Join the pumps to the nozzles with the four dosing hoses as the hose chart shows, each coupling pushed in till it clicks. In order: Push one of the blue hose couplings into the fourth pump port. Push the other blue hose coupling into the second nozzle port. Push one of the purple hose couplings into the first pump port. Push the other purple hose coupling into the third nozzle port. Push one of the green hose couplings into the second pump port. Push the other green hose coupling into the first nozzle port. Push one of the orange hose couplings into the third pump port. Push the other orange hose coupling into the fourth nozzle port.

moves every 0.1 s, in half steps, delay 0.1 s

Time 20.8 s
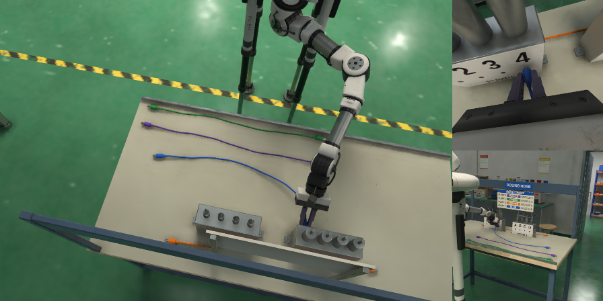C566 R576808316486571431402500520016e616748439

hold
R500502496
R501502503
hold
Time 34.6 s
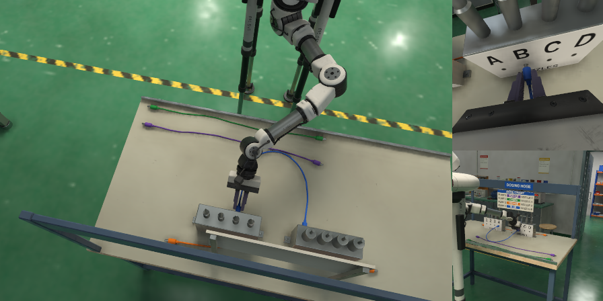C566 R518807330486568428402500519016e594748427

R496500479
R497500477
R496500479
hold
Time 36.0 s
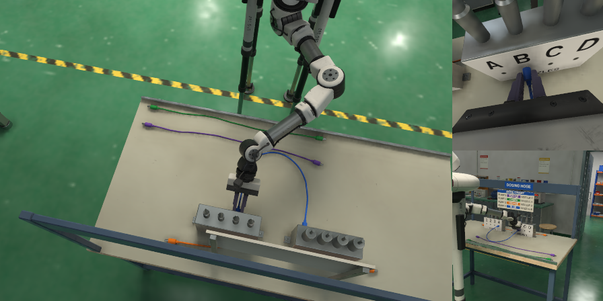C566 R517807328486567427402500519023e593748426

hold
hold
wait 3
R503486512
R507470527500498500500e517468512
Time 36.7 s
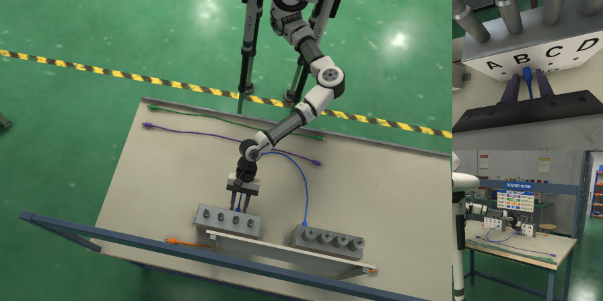C566 R517807328486567427402500519034e593748426

R512456541500486500500
R516454547502474501500
R525464546503468499500
R538478543503464499500
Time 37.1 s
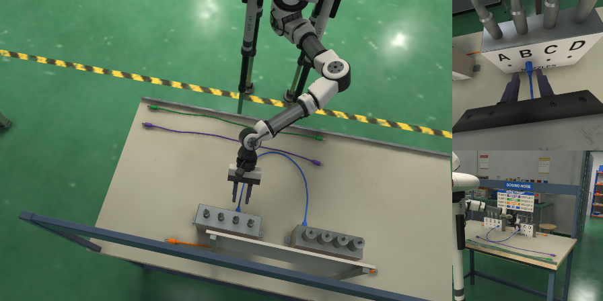C566 R519799336493567426400500510034e596741429

R547492541503462499500
R556502541503462499500
R562508539503462499500
R563510540502462501500
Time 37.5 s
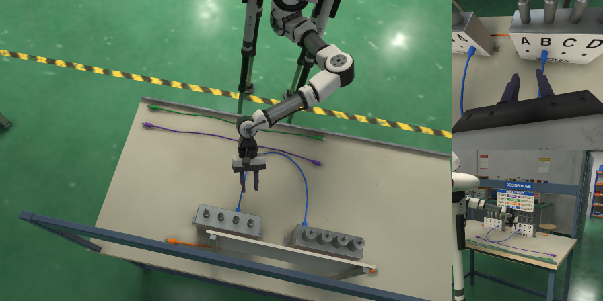C566 R529796345513568428401500483034e598736431

R563512540502462501500e511488509
R565514540503462499500
R565514540503462499500
R564514542504462500500
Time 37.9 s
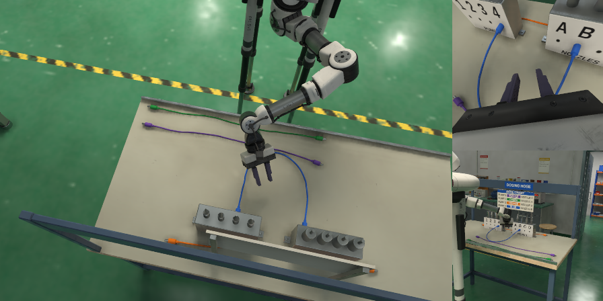C566 R543798354531569434410499456034e601734433

R563512540502462501500
R563512541502462501500
R563512541502462501500
R562512543502462501500
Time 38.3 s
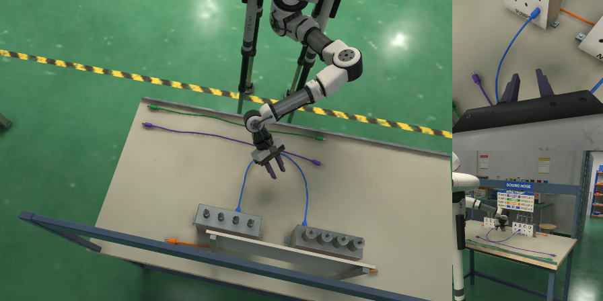C566 R557801363548570446426499433034e604735435

R560512542503464499500
R562512543503464499500
R562512543502462501500
R560512542502462501500
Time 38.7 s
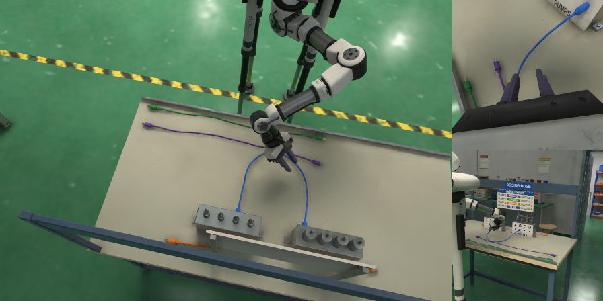C566 R570804372560570462446500416034e609736437

R554512540502466501500
R548510535502470501500
R536506527502478501500
R524504520500484500500
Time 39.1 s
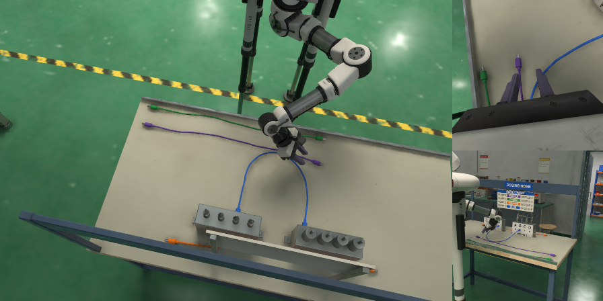C566 R582806381567571478470500405034e614737440

R511502509
hold
hold
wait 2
R514510498500506500500
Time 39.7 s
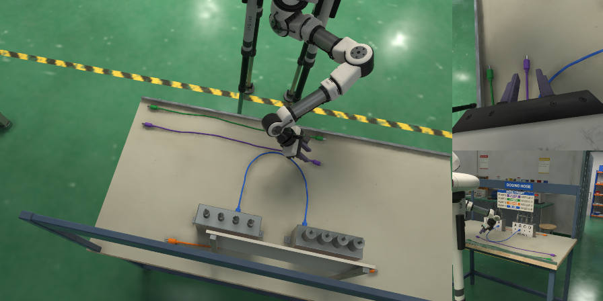C566 R585807383568571483476500403034e616738441

R529518493500512500500
R541526492500518500500
R545532492500522500500
R534536493500516500500
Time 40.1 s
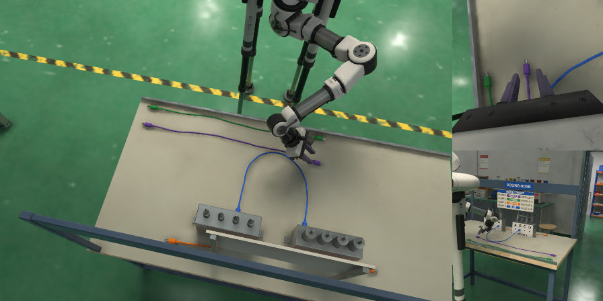C566 R591810382567571478469500405034e620738445

R520536496500508500500
R508532497
R503526499
R501514498
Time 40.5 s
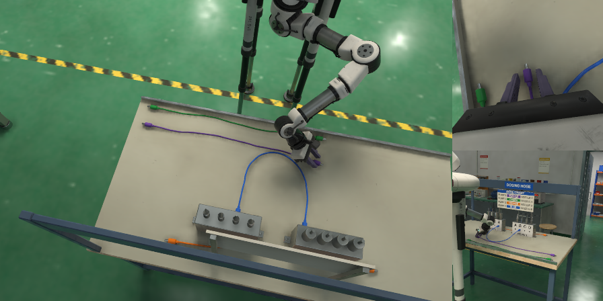C566 R596818381565571473461500408034e623741447

hold
hold
R500504500499500502466
hold
hold
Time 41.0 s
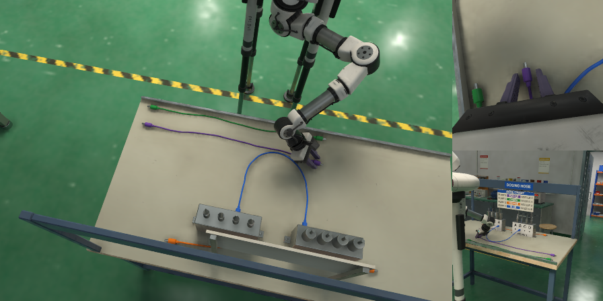C566 R596819381565571473461500408034e623742447

hold
hold
hold
hold
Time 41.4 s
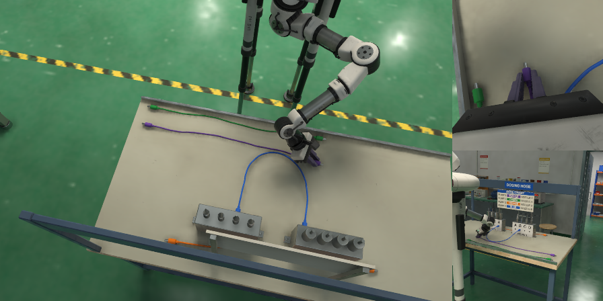C566 R596819381565571473462500408016e623742447

hold
R503486493500504500500
R506466487500508500500
R507448484500518500500
R506440481500528500500
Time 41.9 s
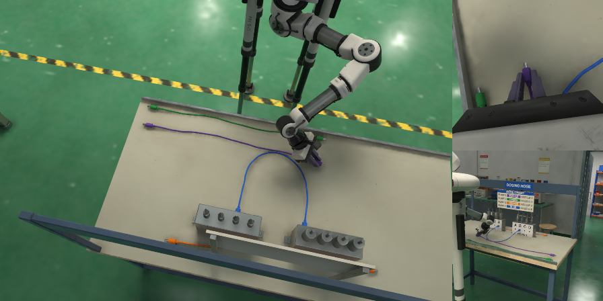C566 R597815379564571470457500410016e624740448

R509448471498534499500e525478537
R514458460497534501500e535502540
R520474450497536501500e532506536
R526484442498536499500e524504529
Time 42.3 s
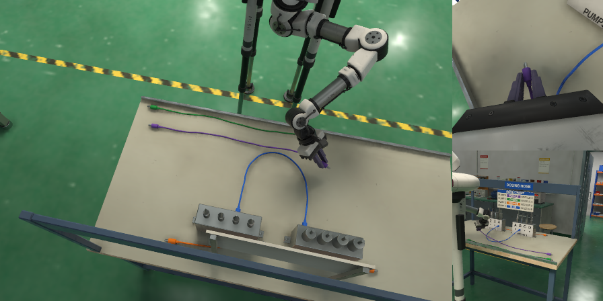C566 R599804373554571455437500423016e629735456

R528492438498536499500
R527498435499538502500
R527500435499538502500
R527498435498536499500
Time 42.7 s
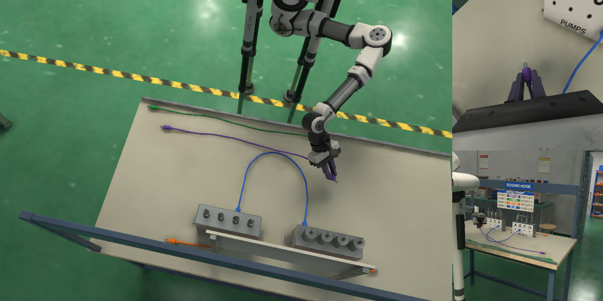C566 R605803359540572443418500443016e634737461

R527498435498536499500
R527500435497536501500
R529500436497536501500
R528500438497538501500
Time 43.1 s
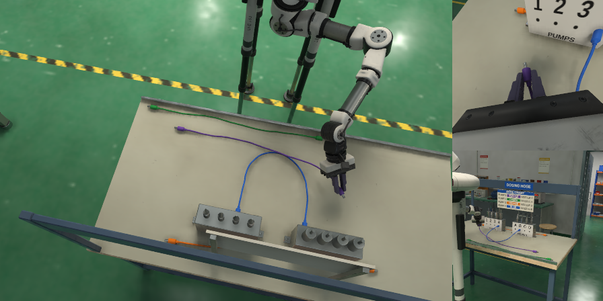C566 R611803345524571434406500467016e636740462

R524500436498538499500
R522502437498536499500
R515506437500536500500
R510510439500534500500
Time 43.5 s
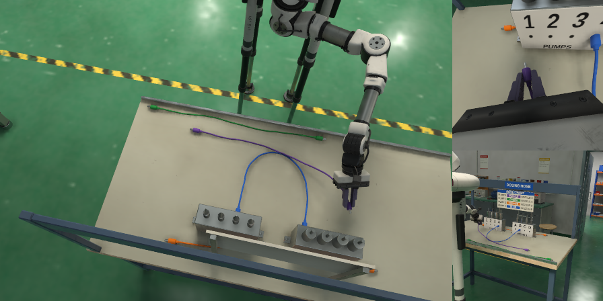C566 R616803332505571430400500494016e636746460

R499516443498532499500
R491522448498530499500
R488520458500520500500
R492516468500512500500
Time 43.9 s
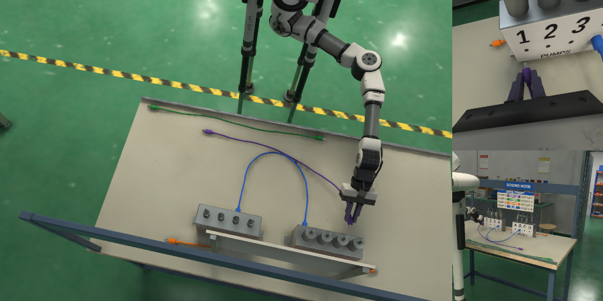C566 R615807320488571431401500517016e630757451

R495508482
hold
hold
hold
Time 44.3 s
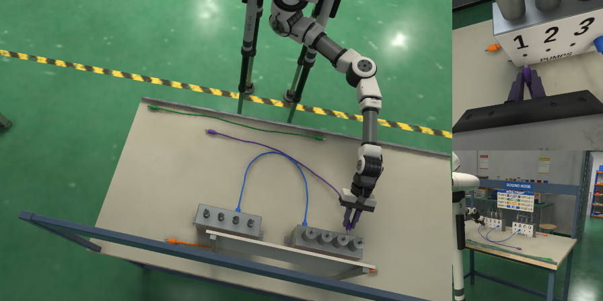C566 R615808317486571431402500520016e626761447

hold
hold
R500500500
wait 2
R496500489
R491498481
R490500478
R493500481
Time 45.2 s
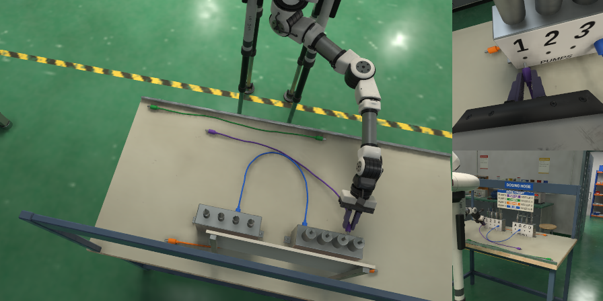C566 R614808315485571431402500520016e624761445

R498500484
R498500484
R497500483
R496500480
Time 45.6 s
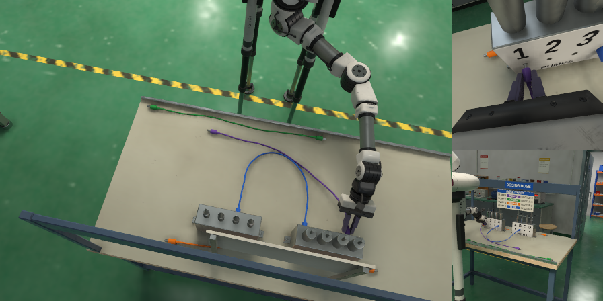C566 R613808311485572432402500521016e620762441

R496500479
R496500479498498499500
R496500479
R499500488
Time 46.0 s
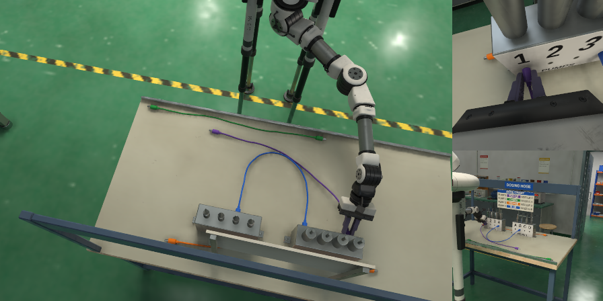C566 R612808309486572432402499520016e617763438

R500500496
R501500503
R500500504
hold
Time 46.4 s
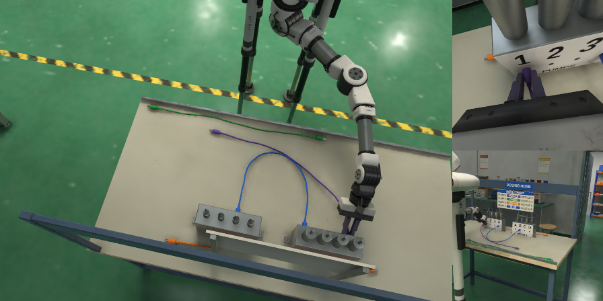C566 R612808309486571431402500520016e618763439

hold
R500500500500502500518
hold
R499500497
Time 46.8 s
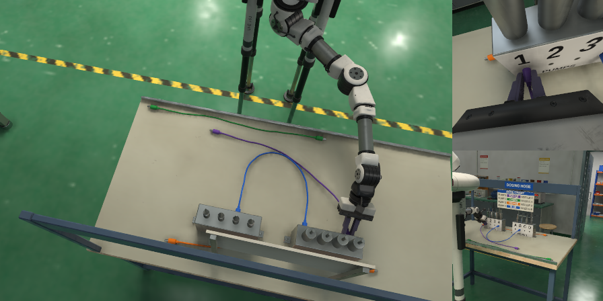C566 R612808309486571431402500520016e618763439

hold
R500500500
hold
hold
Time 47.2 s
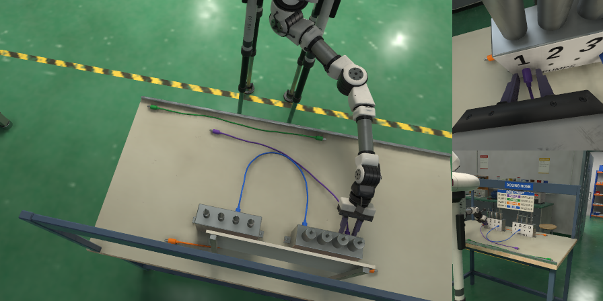C566 R612808309486571431402500520034e618763439

hold
R502484514
R504466530500502500500
R503450552500512500500
R494446567500524500500
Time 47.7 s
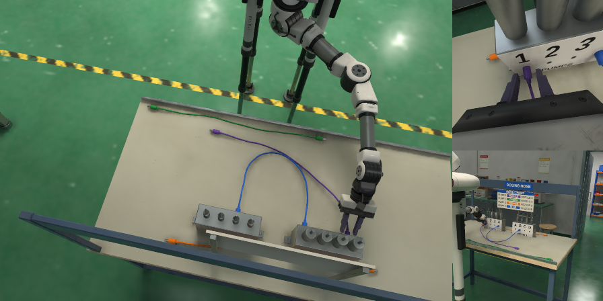C566 R613804312486571431402500521034e622760442

R466458575500532500500
R436480579500538500500
R416496579502538501500
R409504575502538501500
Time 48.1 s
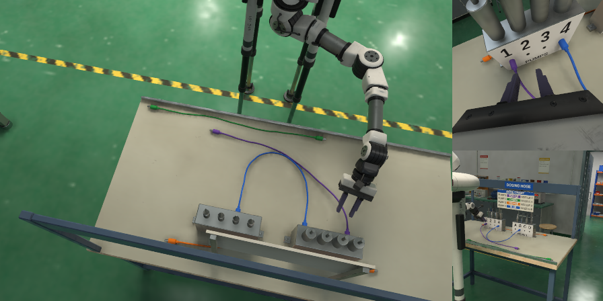C566 R606796327472571436409501541034e633758454

R405508574500538500500
R406510576500536500500
R406508576502536501500
R406508576502536501500
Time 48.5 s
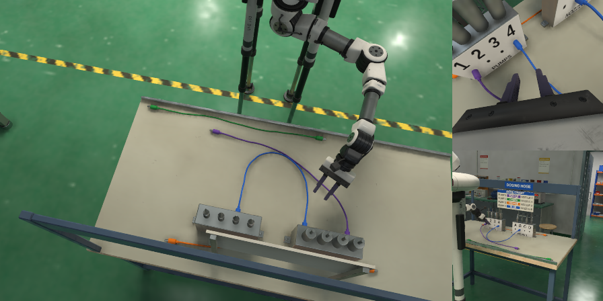C566 R587798343456572446423501564034e638760461

R408510577500536500500
R408510577500538500500
R409508575500538500500
R409510575502536501500
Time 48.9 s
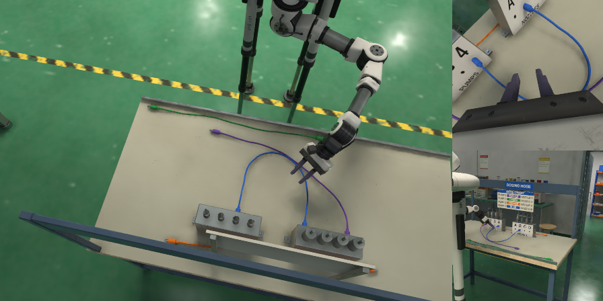C566 R567800360444572459442501582034e640763464

R408510577502536501500
R410508578500536500500
R413508577500536500500
R413510577500536500500
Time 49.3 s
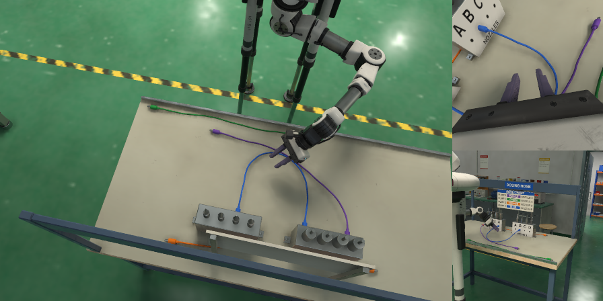C566 R547802376435572476466501594034e639766462

R413510577500536500500
R413508577500534500500
R415508578500534500500
R417510577500536500500
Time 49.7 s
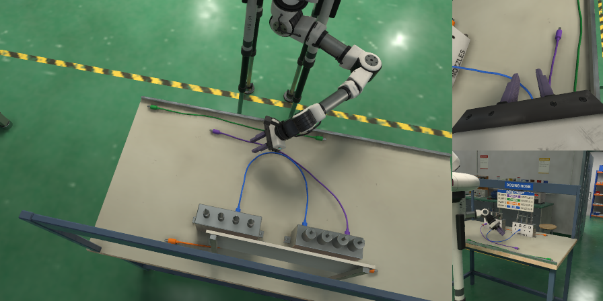C566 R528804393431572494492501600034e635769457

R421510572500534500500
R429506565502530501500
R447504549502522501500
R464504532500514500500
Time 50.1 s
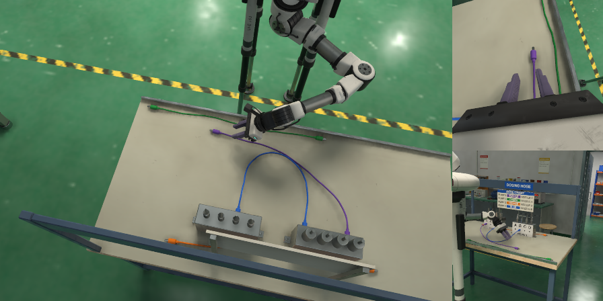C566 R511806408432572511516500599034e628771449

R482502516500508500500
hold
R500500500500500500500
hold
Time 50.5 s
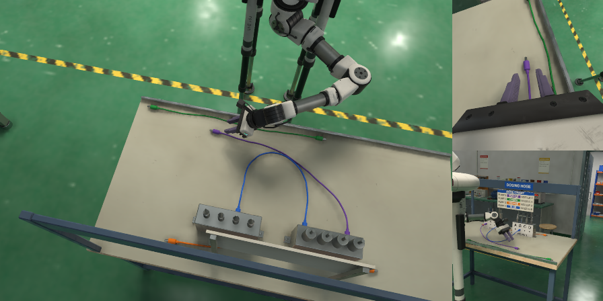C566 R506807413433572516523500597034e625771446

hold
R486510502500502500500
R472522505500504500500
R459534508500508500500
R456540509500508500500
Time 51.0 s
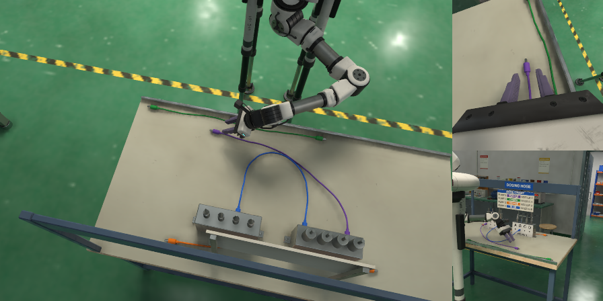C566 R503809413433573517525500597034e623772444

R468540508500506500500
R482536505
R492530503
R496526500
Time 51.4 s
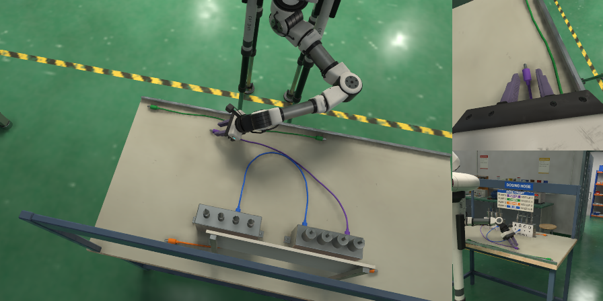C566 R496817415434573520529500596034e617776440

R498514499
R500504500
hold
R502500501500500500466
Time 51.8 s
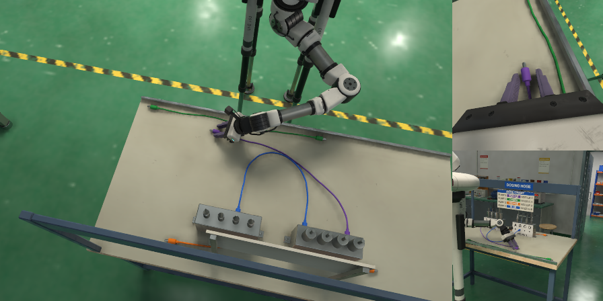C566 R496821415434573520529500596034e616778440

hold
R500500500
hold
hold
hold
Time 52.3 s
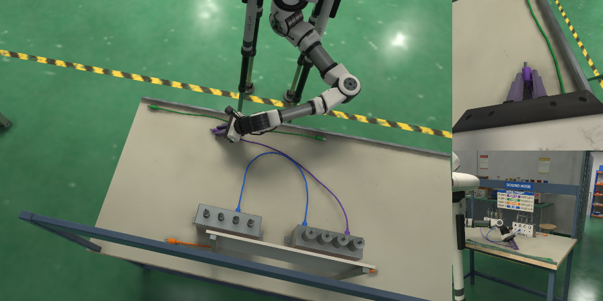C566 R496821415434573520529500596017e617778440

hold
hold
R501484494500496500500
R501464487500492500500
R503452484500482500500
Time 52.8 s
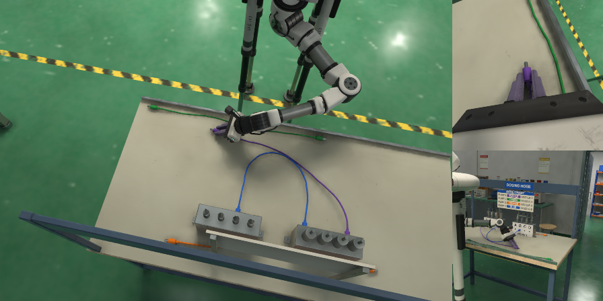C566 R496819414434573519527500596016e617777440

R502448481500474500500
R503452475500468500500
R504458467502464501500
R506470457502464501500
